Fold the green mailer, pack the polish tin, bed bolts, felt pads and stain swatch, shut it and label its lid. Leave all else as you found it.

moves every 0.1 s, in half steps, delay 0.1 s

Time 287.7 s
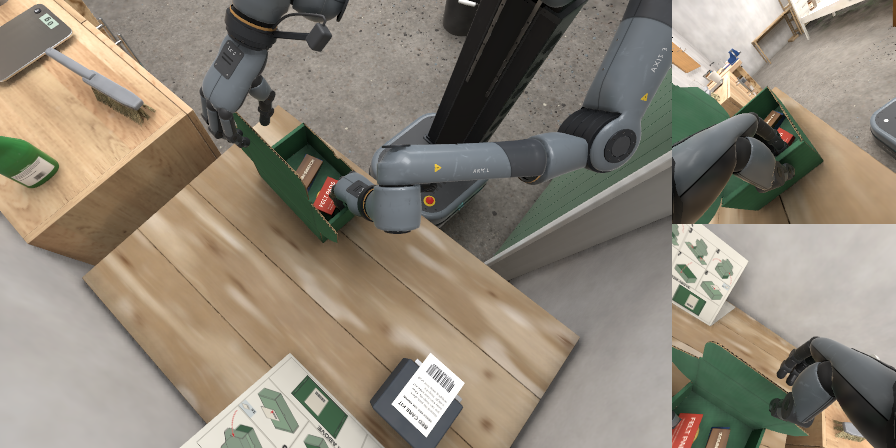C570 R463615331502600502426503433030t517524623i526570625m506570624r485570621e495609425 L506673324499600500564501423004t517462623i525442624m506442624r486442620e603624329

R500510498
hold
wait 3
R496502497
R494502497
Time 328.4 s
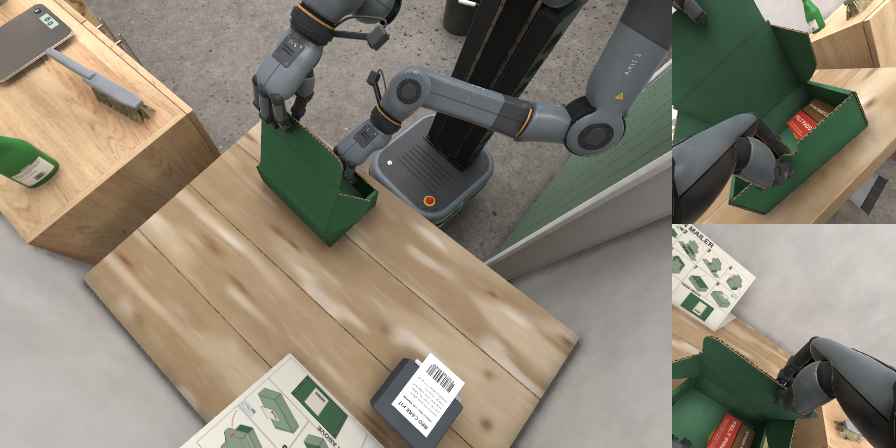C570 R476620338487599489428483432000t517536624i524553624m506552625r487551622e488613443 L502673346489599491579514560000t517461623i524447625m506448624r487449620e615639347

Rt502519493i499493497r500496498
Rm500494497
Rr500496498
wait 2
R484496486503500494500
R468492471508500489500 Lt503475489m500506498
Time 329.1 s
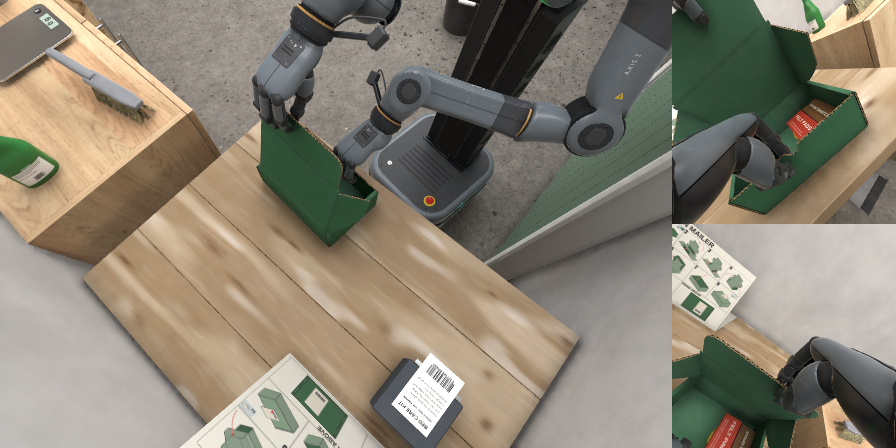C570 R476620338487599489429483432000t517537623i524552623m506552624r487552621e488613443 L502673346489599491579514560000t517461623i524447625m506448624r487449620e615639347

R461490462510500487500
R461492462510502489500
R463496464510502489500
R464498467509500491500
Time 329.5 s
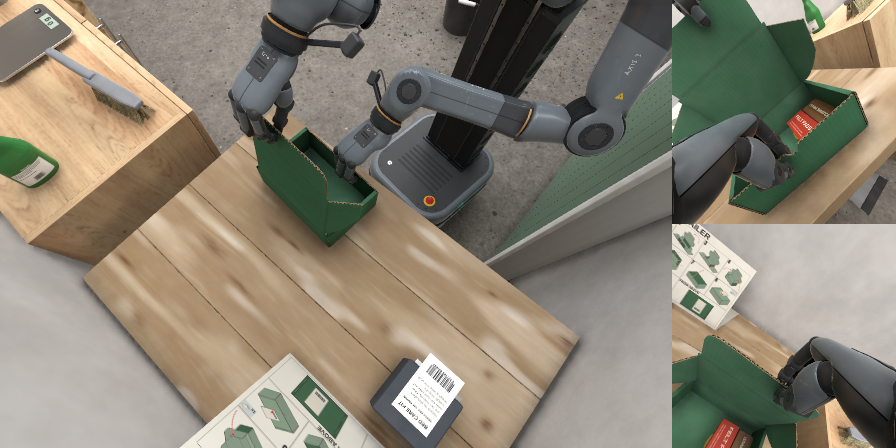C570 R469618331495600496428494431000t517537623i524552623m506552624r487552621e487607435 L502673346489599491579514560000t517461623i524447625m506448624r487449620e615639347

R469500473507500493500
R479500481
R487500490500502498500
hold
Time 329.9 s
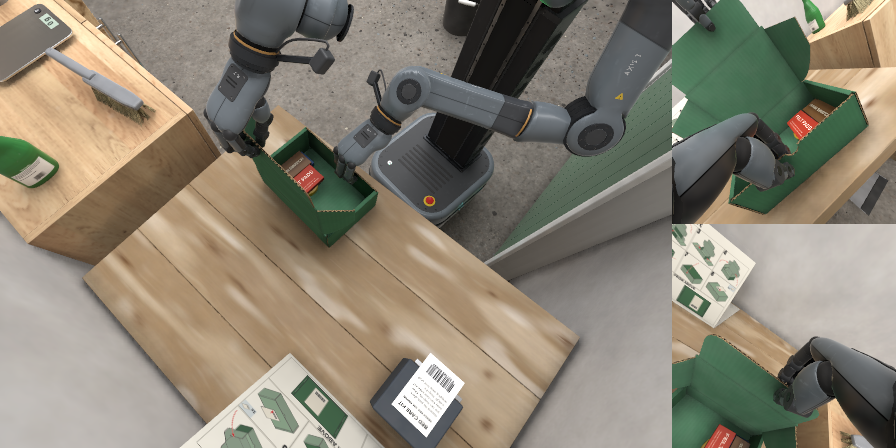C570 R463618325501600502428502431000t517537623i524552623m506552624r487552621e488601427 L502673345489599491579514560000t517461623i524447625m506448624r487449620e615639347

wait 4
R500498502
hold
hold
hold
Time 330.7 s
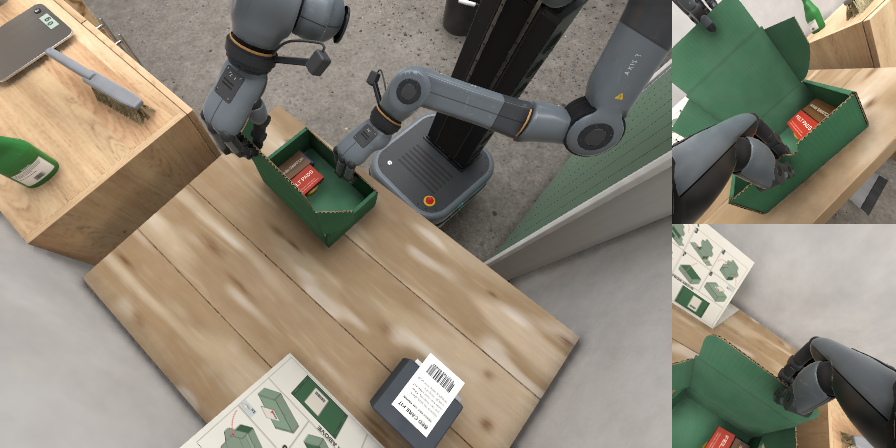C570 R462618325501600502427502431000t517537623i524552623m506552625r487552621e489600427 L502673346489599491579514560000t517461623i524447625m506448624r487449620e615639347

R503498505 Lt501487495i499508497m500503498r500501500
R507496509502502498500 L500500502t500501500i500501500m500501500r500501500
R508496513 Li500499500m500499500r500499500
R508496511t503517494 Lt500501500i500498500m500498500r500498500
R505498507500502500500 Lt500501500i500497500m500497500r500497500
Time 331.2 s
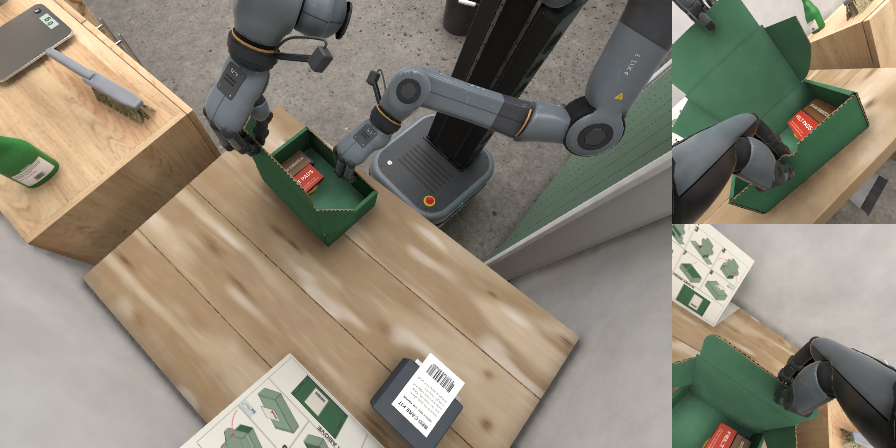C570 R464618327502600503427503432000t517538623i524552623m506552625r487552621e488601428 L502673346489599491579514560000t517463624i524446626m506447625r487449621e615639347

Lt500502500m500497500r500497500
Lt500508500i501489500m500491500r499490500
Lt500513500i501485500m500488500
L500498500t500517500i501486500m500484500r499486500
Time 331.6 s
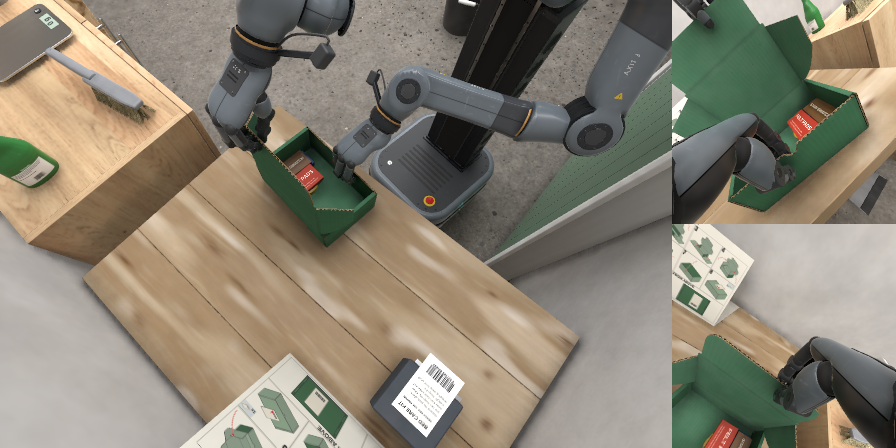C570 R464618328502600503427503432000t517538623i524552623m506552625r487552621e488601428 L502673346489599491579514560007t517466624i524442626m506443625r487444621e615639347

L500490500t500519500i502484499m500483500r499485500
L500454500t500513500i501488499m500486500e492492485
L498420500500506500500m500491500r499489500
L494430497500518498500r499492500
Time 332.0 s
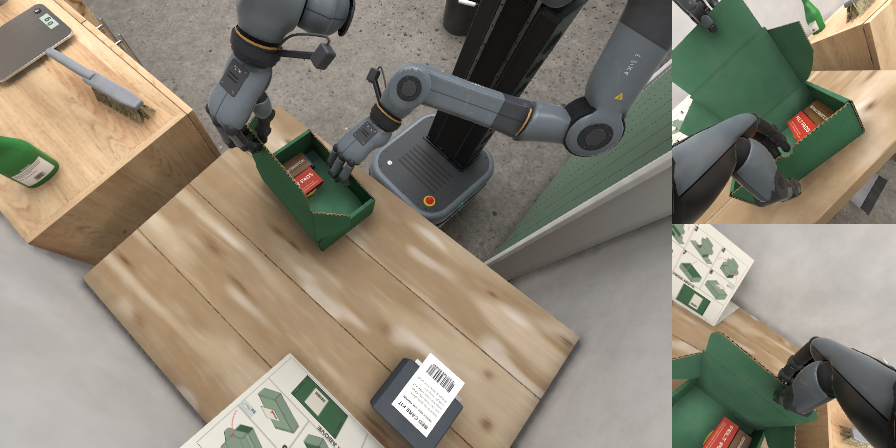C570 R464618328502600502427503432000t517538623i524553624m506552625r487551621e488601428 L501666346488599491579515559049t517487624i526421625m506422625r485426621e614637345

L491460495499530494500
L489480494499536494500
L489488494501536496500
L491492495501536496500
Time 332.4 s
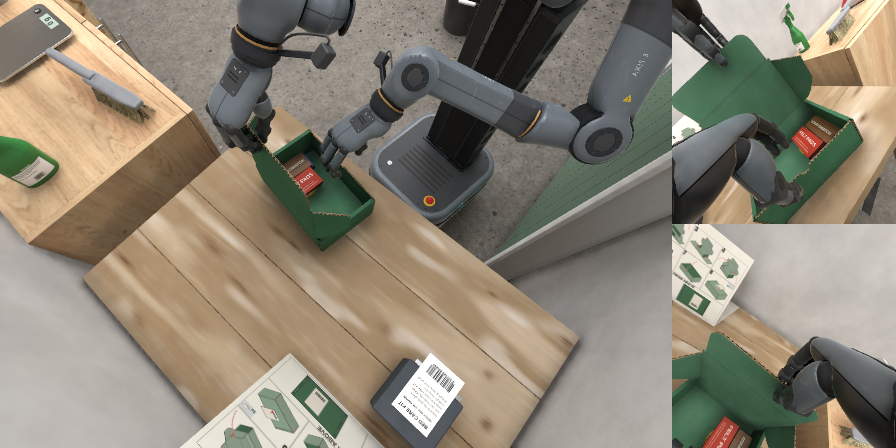C570 R464618328502600502427503432000t517538623i524553624m506552625r487551621e488601428 L500658345490599493589512543053t517488624i527419625m506419625r484419621e613634339

L491492495501536494500
L488494496501536494500
L488496496501536496500
L489496494501538496500
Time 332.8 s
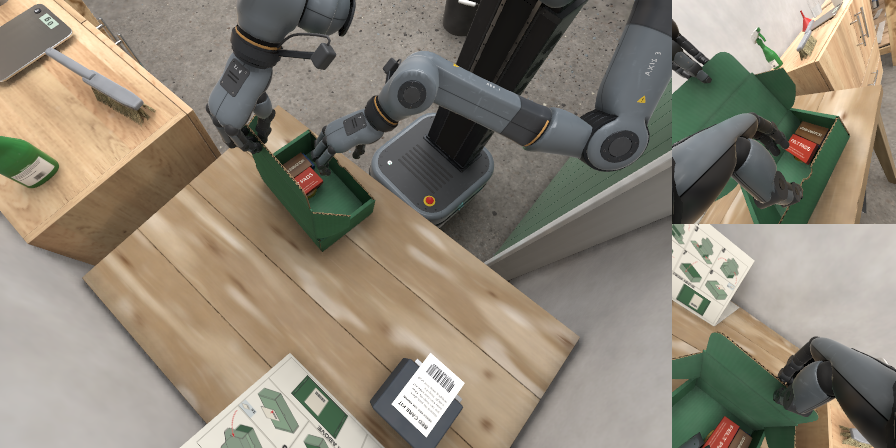C570 R464618328502600502427503432000t517538623i524553624m506552625r487551621e488601428 L497657344492600495598508517053t517488624i527419625m506419625r484419621e612628332

L489496494501536494500
L489496494501536494500
L488498496501536496500
L488496496501536496500
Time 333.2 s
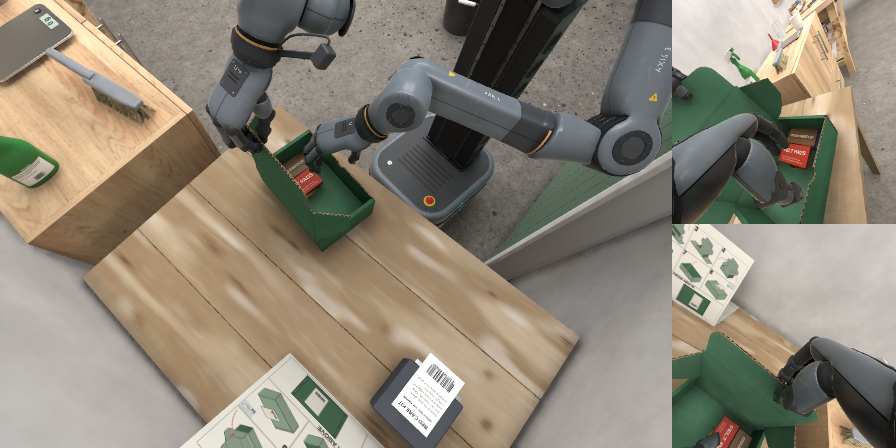C570 R464618328502600502427503432000t517538623i524553624m506552625r487551621e488601428 L495657343495600497599504489053t517488624i527419625m506419625r484419621e609622326

L488496496501536494500
L488498496501538494500
L486500496501538494500
L484500498501536496500
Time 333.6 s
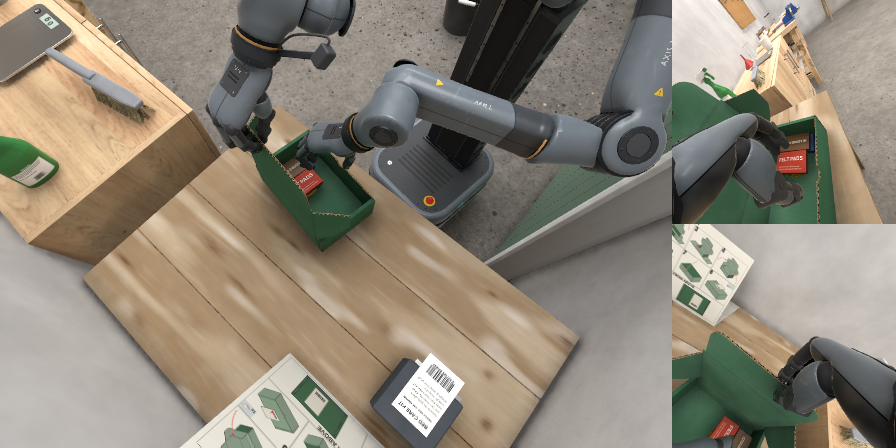C570 R464618328502600502427503432000t517538623i524553624m506552625r487551621e488601428 L492656342499600498593501462053t517488624i527419625m506419625r484419621e603615322

L480504499499534496500
L467514503499532496500
L454528508501528496500
L450552511500516498500
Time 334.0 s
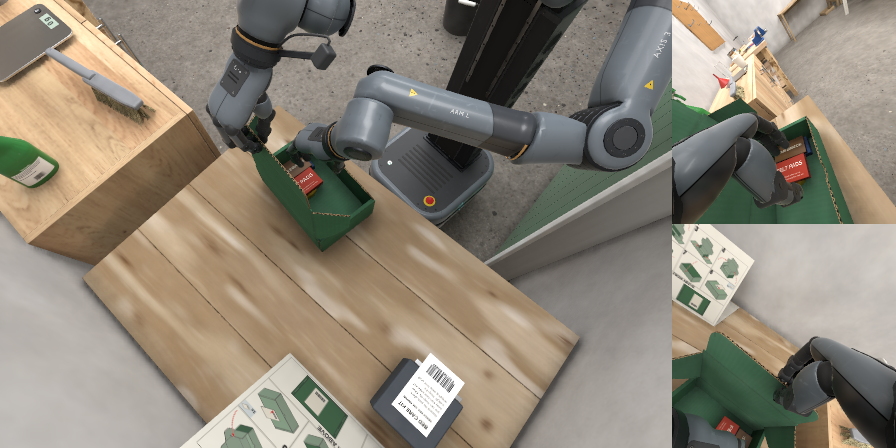C570 R464618328502600502427503432000t517538623i524553624m506552625r487551621e488601428 L488658342502600498579497439053t517488624i527419625m506419625r484419621e593611322

L453572516
L470570514
L489554508
L498530502
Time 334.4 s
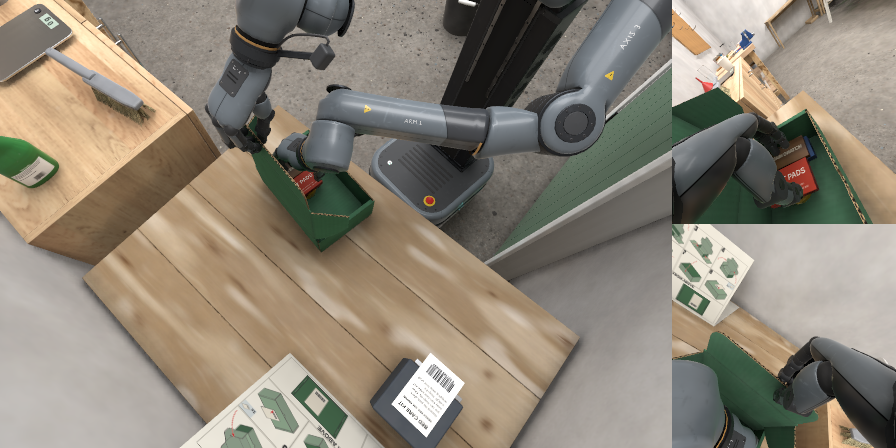C570 R464618328502600502426503432000t517538623i524553624m506552625r487551621e488601428 L478672345503600498575496434053t517488624i527419625m506419625r484419621e581613331

L500510500
hold
hold
L500500498
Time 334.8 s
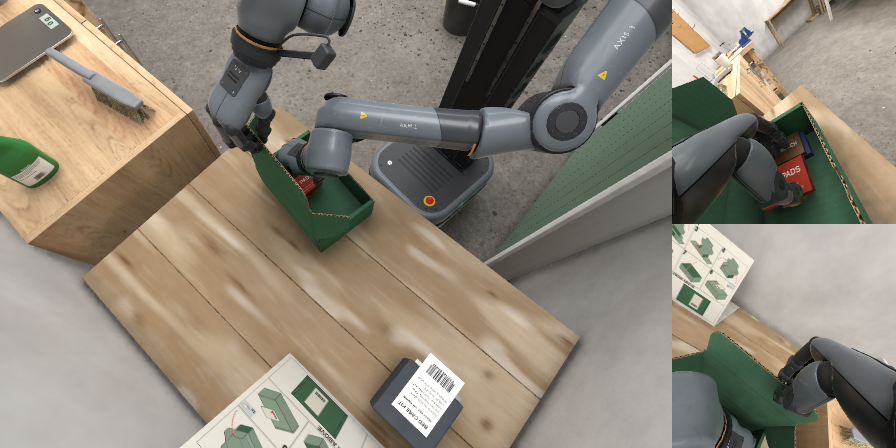C570 R464618328502600502427503432000t517538623i524553624m506552625r487551621e488601428 L477675345502600498575497434053t517488624i527419625m506419625r484419621e581614331

L497506492500506500500
L494510485500510500500
L496508487
L499506496500502500500
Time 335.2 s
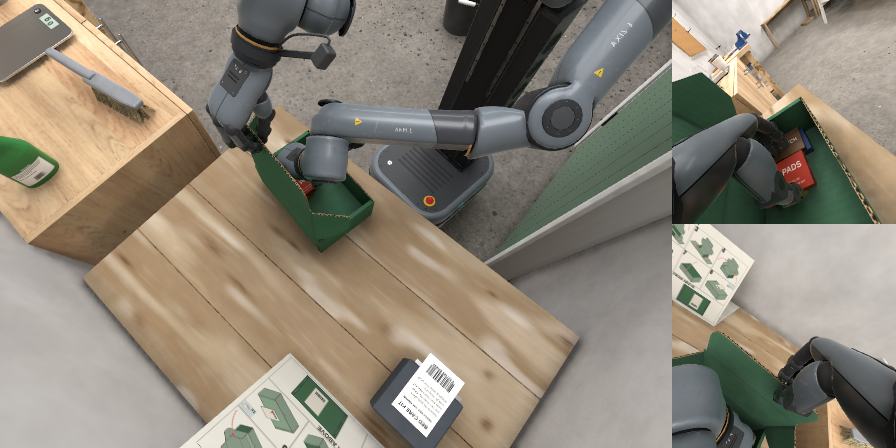C570 R464618328502600502427503432000t517538623i524553624m506552625r487551621e488601428 L477677343502600497572497431053t517488624i527419625m506419625r484419621e579613332

Rt502515495i499492497 L500504500
Lm500499500
hold
L502504500
L507504495
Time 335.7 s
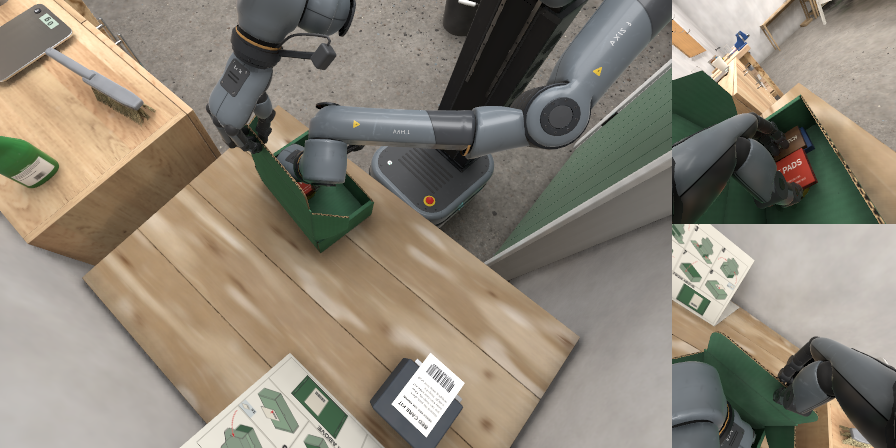C570 R464618328502600502427503432000t517538623i524553624m506552625r487551621e488602428 L476677342502600498572497430053t517488624i527419625m506419624r484419621e578613333

L512504488
L514504484
L515504482
L515504482i500502501
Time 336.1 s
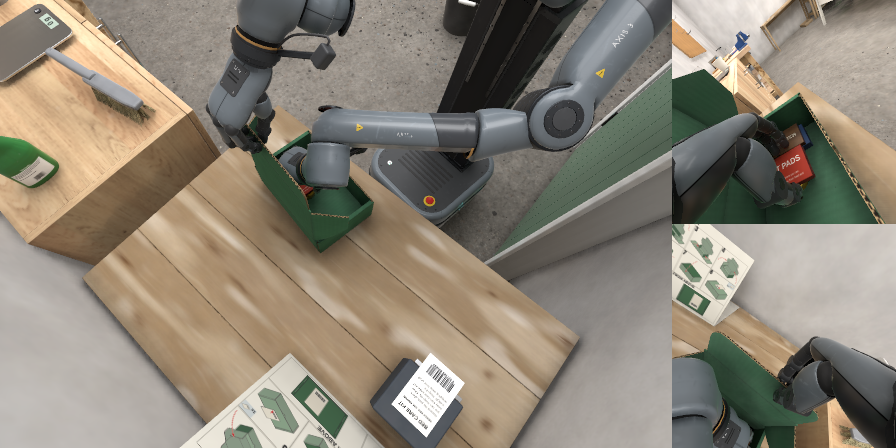C570 R464618328502600502427503432000t517538623i524553624m506552625r487551621e488602428 L478677340502600498572498430054t517488624i527418625m506419624r484419621e580613331

L516504484
L516504484i500503500
L514504484i500502500
hold
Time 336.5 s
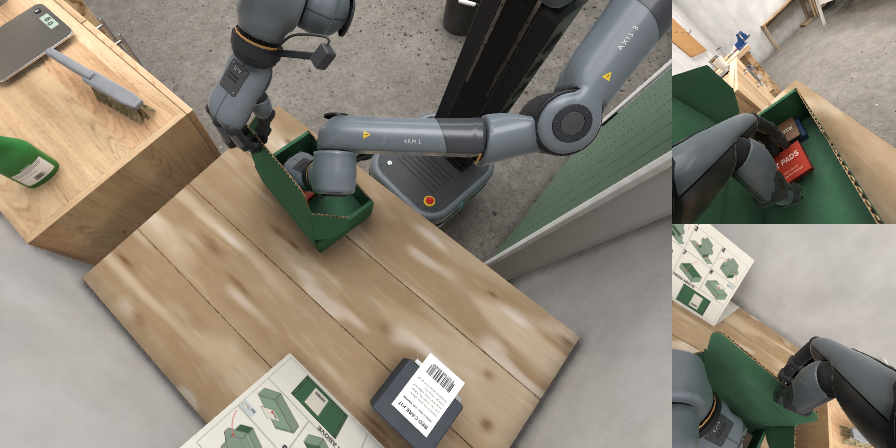C570 R464618328502600502427503432000t517538623i524553624m506552625r487551621e488602428 L481677337502600498572497430053t517488624i527419625m506418624r484419621e582613330

L505502497i500501500
hold
Lm500501501
L502502500498500500500t500502500i500497500m500498501r500497500
L500502502495504507500t500505500i501494500m500494501r500494500
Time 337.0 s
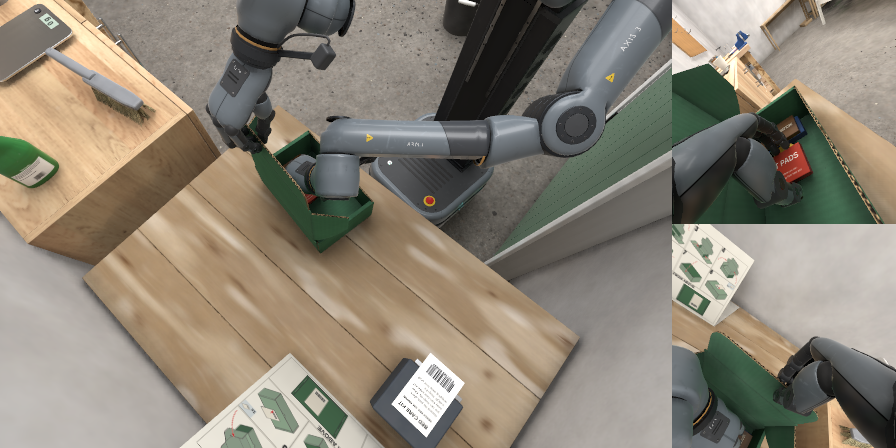C570 R464618328502600502427503432000t517538623i524553624m506552625r487551621e488602428 L482677336502600498572497430053t517488624i527420625m506418624r484419621e583613330

L495502503492508513500i501493499m500493500
L495502503494506511500i500496500
Lm500499500r500499500
L502504502m500501500
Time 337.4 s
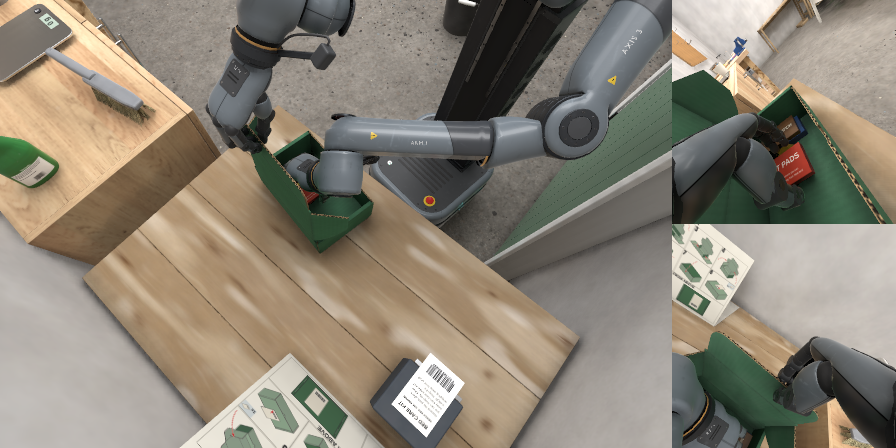C570 R464618328502600502427503432000t517538623i524553624m506552625r487550621e488601428 L481678336495600494569499428063t517492624i527414625m506412625r484413621e585615329

L500508500
L500512500
L500510500
L502506502
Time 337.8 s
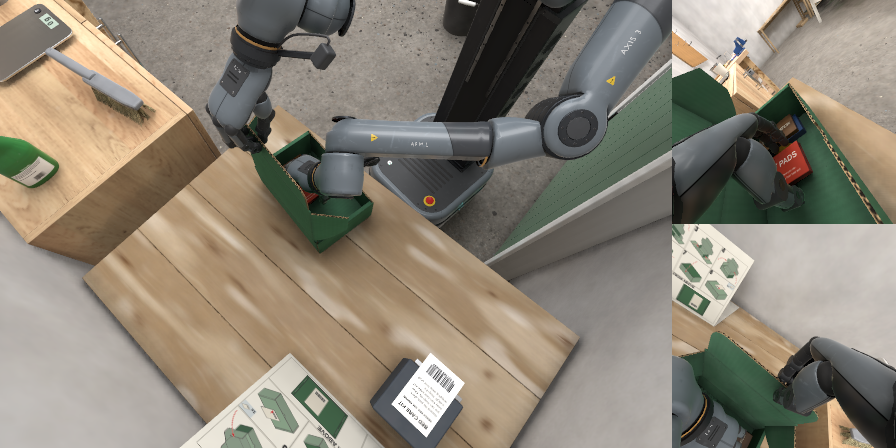C570 R464618328502600502427503432000t517538623i524553624m506552625r487550621e488601428 L481679336494600494569500428064t517493624i527413625m506413625r484413621e585615330

hold
hold
hold
Lt500495500i500503500m500505500r500505500
hold
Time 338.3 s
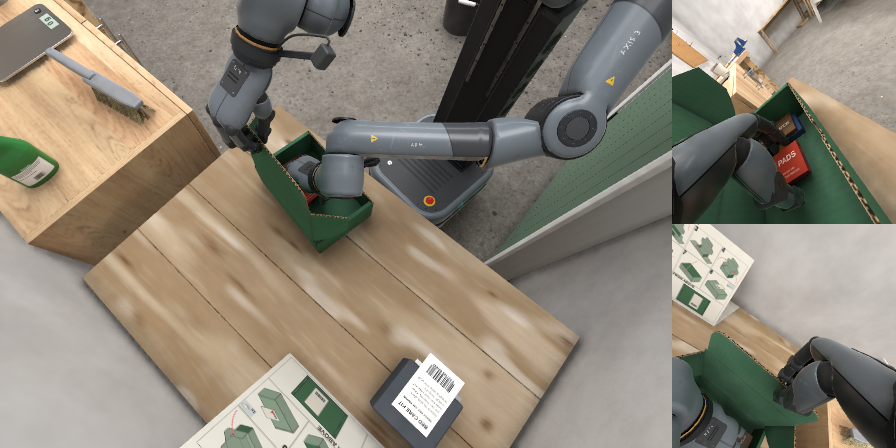C570 R464618328502600502426503432000t517538623i524553624m506552625r487550621e488602428 L481680337494600494569500428062t517492624i527414625m506414625r484414621e585615330

Li500504500m500505500r500505500
Lt500496500m500505500r500505500
Lt500496500i500504500m500505500r500505500
Lt500496500i500504500m500505500r500505500
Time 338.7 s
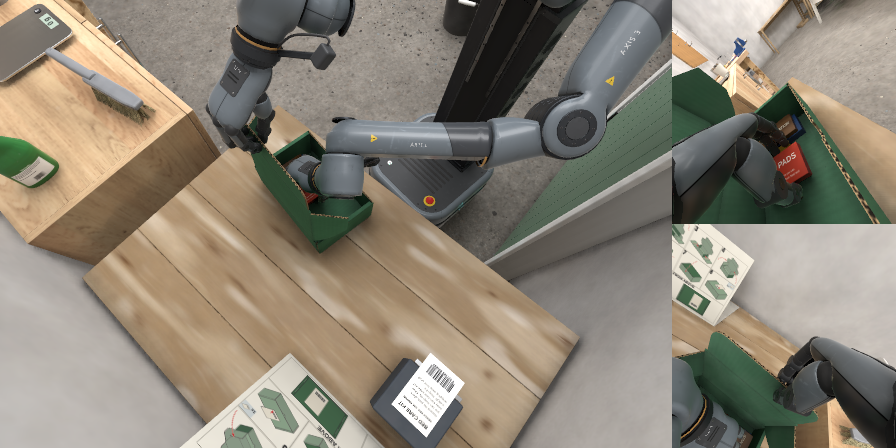C570 R464618328502600502426503432000t517538623i524553624m506552625r487550621e488602428 L481680337494600494569500428053t517488624i527416625m506420625r484420621e585615330

Lt500501500m500506500r500505500
Li500504500m500500499r500505500
Li500504500r500499500
Li500505500r500498500
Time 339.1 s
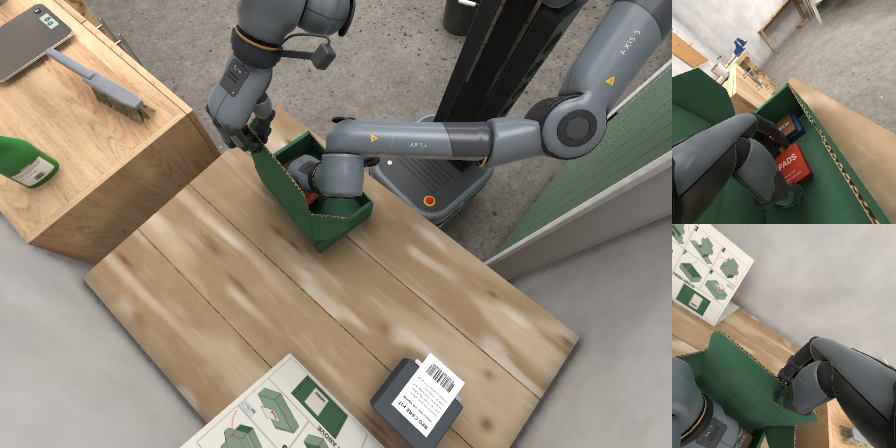C570 R464618328502600502426503432000t517538623i524553624m506552625r487550621e488602428 L481680337494600494569500428052t517489624i527418625m506423625r485425621e585615330

Lm500499500
Li500505500
Li500505500
Li500505500
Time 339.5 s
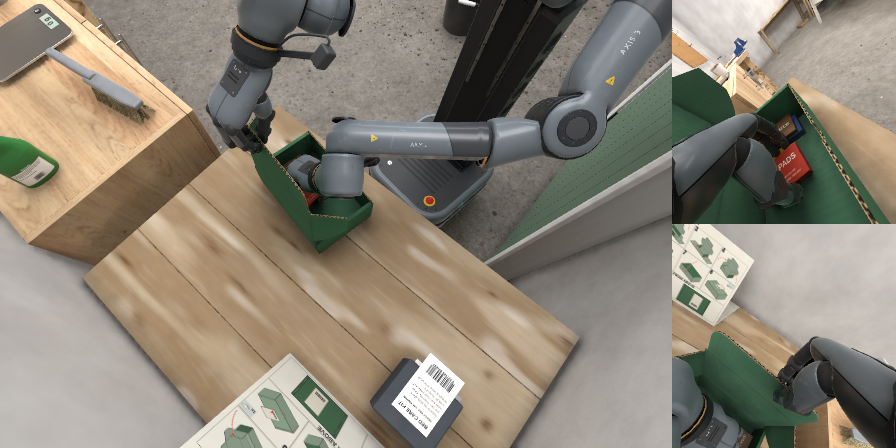C570 R464618328502600502426503432000t517538623i524553624m506552625r487550620e488602428 L481680337494600494569500428051t517488624i526421625m506422624r485423621e585615330

Ri499491496m500495498r500498499 Li499506500
hold
Lt500496500i500502499
Lt500489499i500505499m500502500r500501500
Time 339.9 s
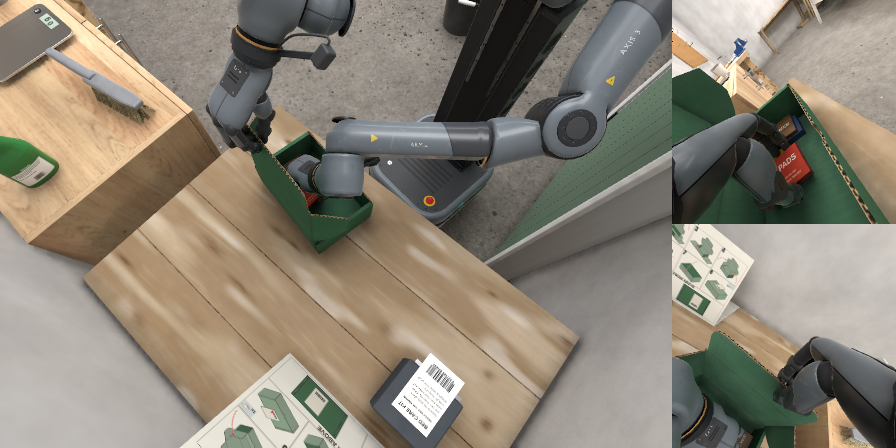C570 R464618328502600502426503432000t517538623i524553624m506552625r487550620e488602428 L481679337494600494569500428050t517489624i526424625m506422624r485423621e585615330

Lt501483498i499508498m500504499r500502500
Lt501484498i499510499
Lt502484498i499512498m500505499r500502500
Lr500502500
Lm500505499
Lr500502500
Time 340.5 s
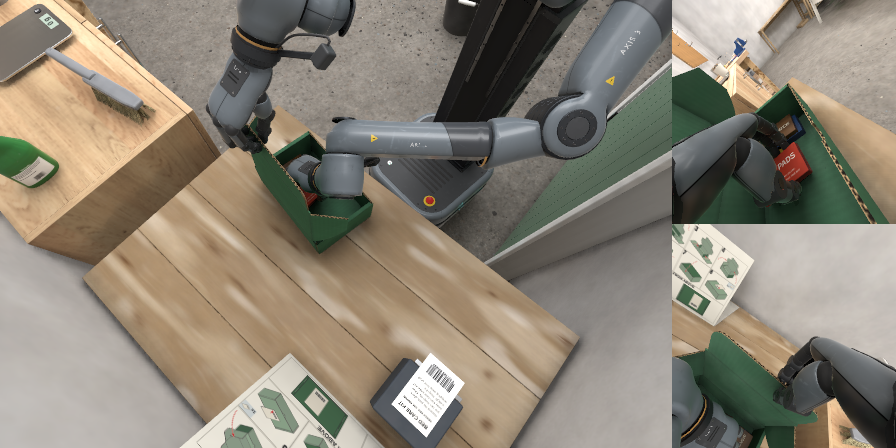C570 R464618328502600502426503432000t517538623i524553624m506552625r487550620e488602428 L481680337494600494569500428045t516485623i526423625m506423624r485424621e585615330

hold
L505500497498494500500
L511496493498480500500
L516496488498470500500
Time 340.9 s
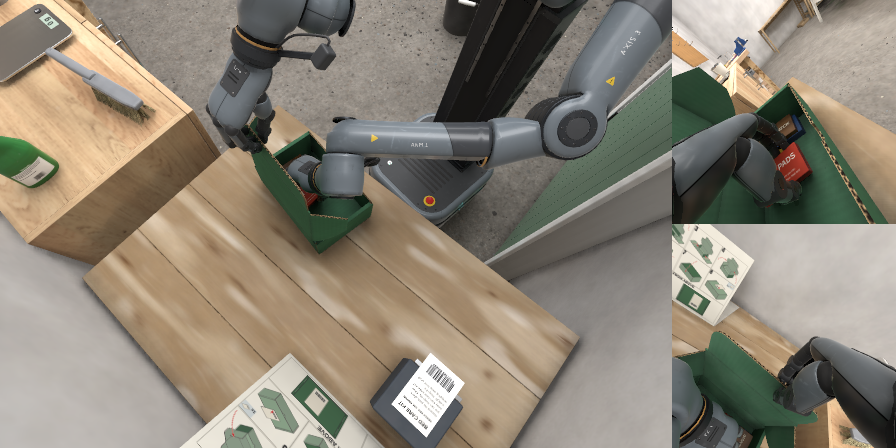C570 R464618328502600502426503432000t517538623i524553624m506552625r487550620e488601428 L481679336494600493572499430045t517485624i526424624m506424624r485425621e587616329

L520496487500468500500
L523496483500468500500
L523498481500466500500
L525500479500468500500
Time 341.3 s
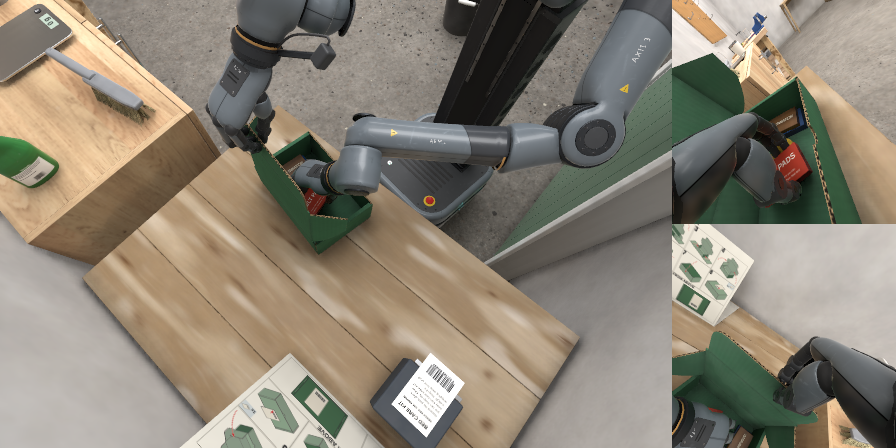C570 R464618328502600502426503432000t517538623i524553624m506552625r487550620e488601428 L485679333496600492585499447045t517485624i526424624m506424624r485425621e594618328

L530504474500474502500
L527510478500480502500
L516516486498490500500
L505516497
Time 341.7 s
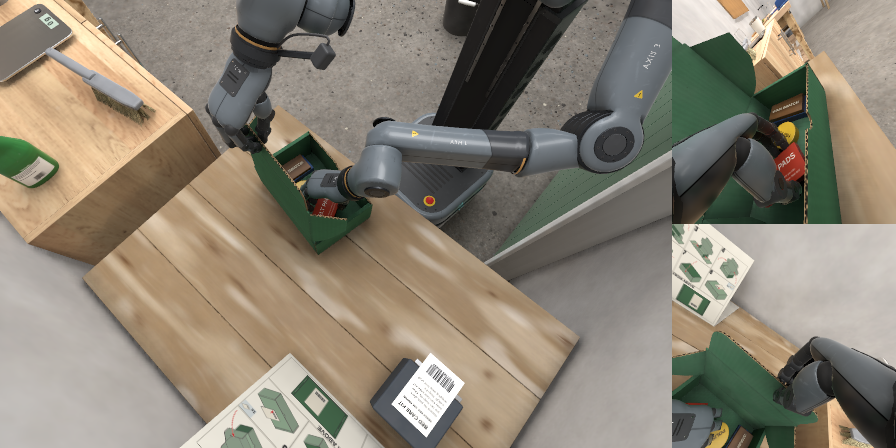C570 R464618328502600502426503432000t517538623i524553624m506552625r487550620e488601428 L491680328497600492594500466045t517485624i526424624m506424624r485425621e603621327

hold
L502502502500500500500
hold
hold
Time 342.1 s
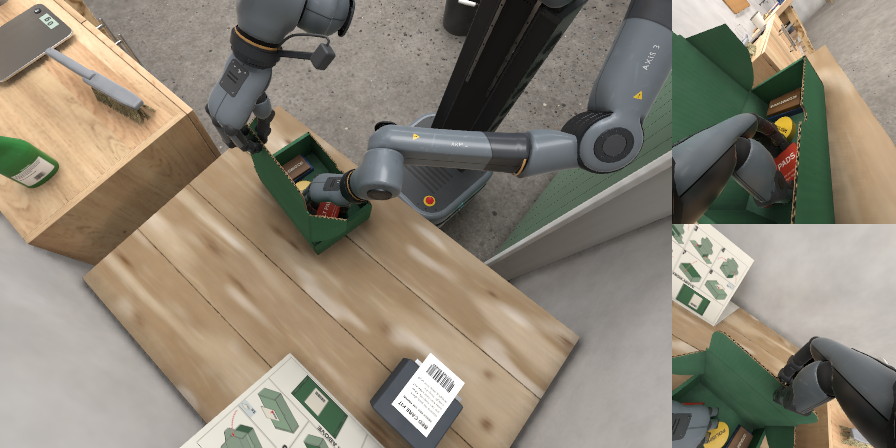C570 R464618328502600502426503432000t517538623i524553624m506552625r487550620e488601428 L491682328498600491594499466045t517485624i526424624m506424624r485425621e603622328

hold
Rt501516494m500495497r500499500
L498504500t503484498r500502499
L500506500
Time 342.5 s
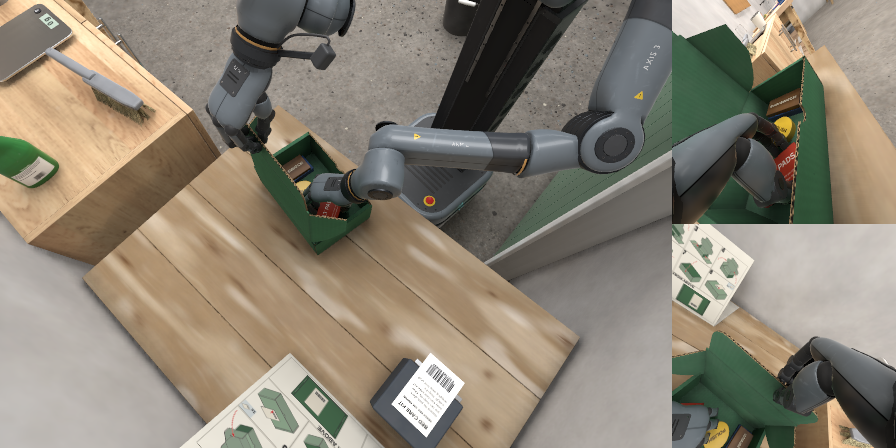C570 R464618328502600502426503432000t517538623i524553624m506551625r487550621e488601428 L492682328498600491594499467045t517485624i526424624m506424624r485425621e603622328

L500508500
L500508500
L502498500
L502498500
